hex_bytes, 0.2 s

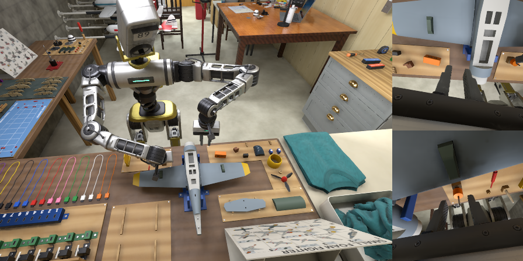R -164 771 536, -6 86 50, -99 0 -12, 40. L 43 673 563, 0 100 0, -100 0 6, 24. Base. Camera 851, 0 72 69, 100 0 0

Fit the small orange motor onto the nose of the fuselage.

7F58028B280182181FA35800800800800800800C92800800800
